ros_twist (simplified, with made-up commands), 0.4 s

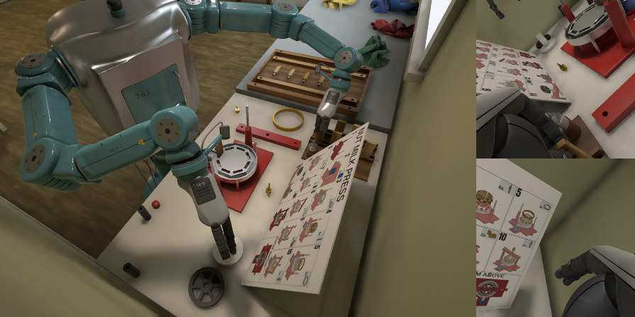R 657 -147 998, 1 0 -100, 94 -34 1, 96, tips 15 -12 123, 21 105 125, 4 106 125. L 573 354 865, 0 0 -100, -33 94 0, 3, tips 15 -37 124, 21 -55 126, 4 -56 125. Base. Camera 862 -243 1482, -49 39 -78, 68 73 -6

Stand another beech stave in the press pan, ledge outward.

right_twist: {linear: {x: 0.000, y: 0.000, z: 0.000}, angular: {x: 0.00, y: 0.00, z: 0.00}}
right_gripper: {position: 0.096}
right_thumb: {thumb_x: 0.000, thumb_y: 0.000, thumb_z: 0.000}
right_index: {index_x: 0.000, index_y: 0.000, index_z: 0.000}
right_middle: {middle_x: 0.000, middle_y: 0.000, middle_z: 0.000}
left_twist: {linear: {x: -0.056, y: -0.105, z: 0.149}, angular: {x: 0.07, y: 0.07, z: 0.30}}
left_gripper: {position: 0.000}
left_thumb: {thumb_x: 0.000, thumb_y: 0.000, thumb_z: 0.000}
left_index: {index_x: 0.000, index_y: 0.000, index_z: 0.000}
left_middle: {middle_x: 0.000, middle_y: 0.000, middle_z: 0.000}
cmd_vel: {linear: {x: 0.000, y: 0.000}, angular: {z: 0.000}}
